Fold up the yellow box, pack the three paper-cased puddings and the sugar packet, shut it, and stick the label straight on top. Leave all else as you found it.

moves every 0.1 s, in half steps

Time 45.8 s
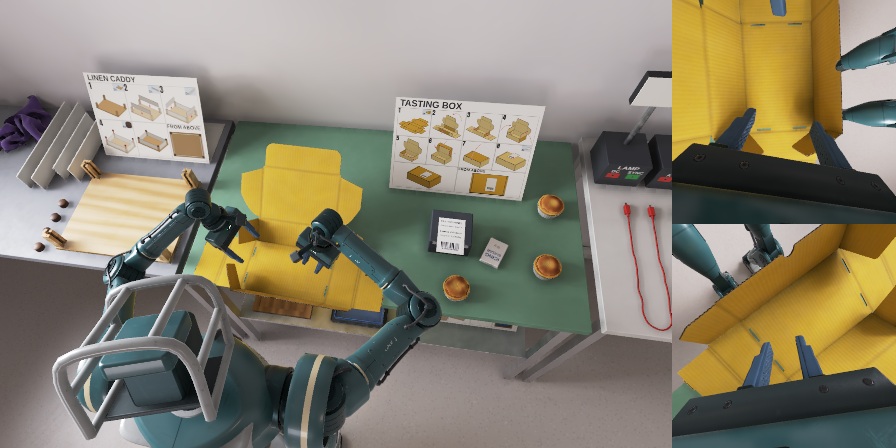C560 R457781373466594493424477561028e525752329 L414775385531594488452505412080e334757363

R536486466485542529467 L543520413516516538534e536434537
R535484468485542529500 L543524412515516535500e557436536
R533486468484542531500e545516419 L542536420513514533500e567448531
R531488467486542531500e543512412 L535552434511512528500e570468519
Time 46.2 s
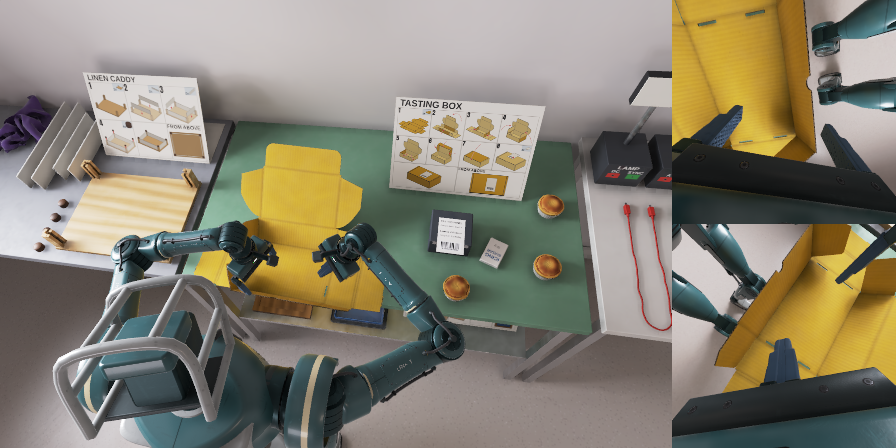C560 R465778366444583498454471584000e537755312 L423782367504600498442501419110e345744371

R528494464485542529500 L519576465507510515500e541508504
R525496460485540529500 L505594493503510503500e505538491
R520502458485540529500 L497594508498510499500e490544488
R519506456485542529500 L498580510498510499500e492536488
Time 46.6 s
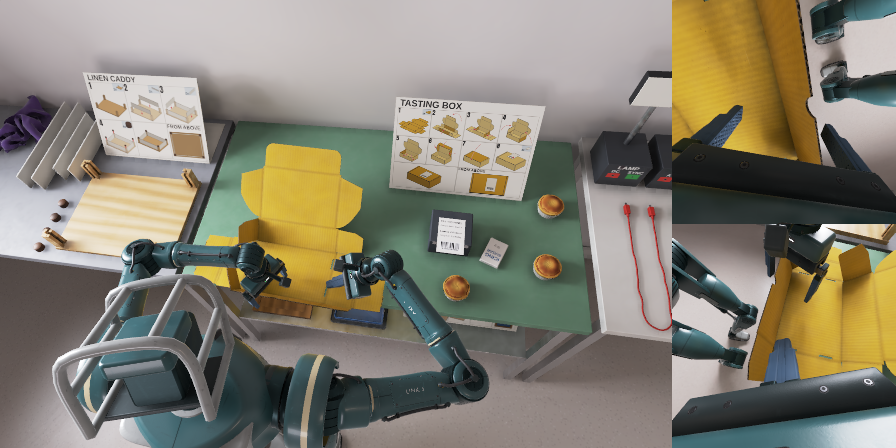C560 R470778357428569510490475596000e546751290 L424801365500600500436499423110e350749370

R514510452486542531500 L499564508
R509514448486540531500 L499550504e496534488
R507516447486540531500 L500528500
R507522452486540531500 L498524499
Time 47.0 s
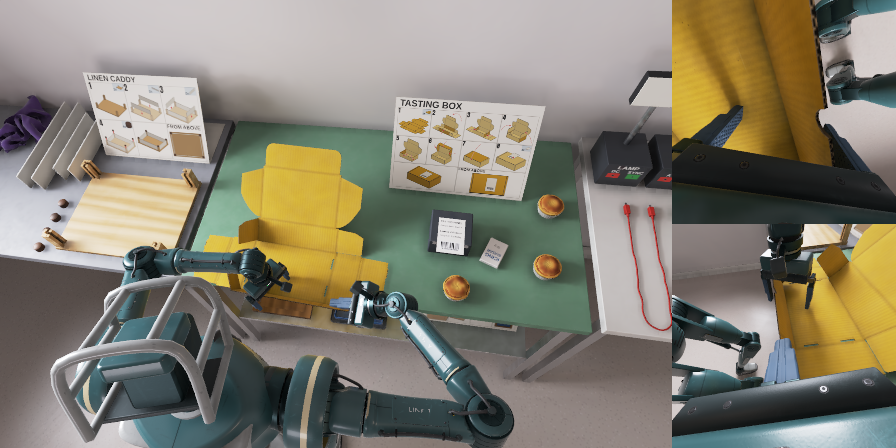C560 R472780345420553528525487596000e550731269 L424807366502600502435503424109e348754368

R509536459485540529500
R505552468487538525500
R496578492493524514500
R484594513498508506500
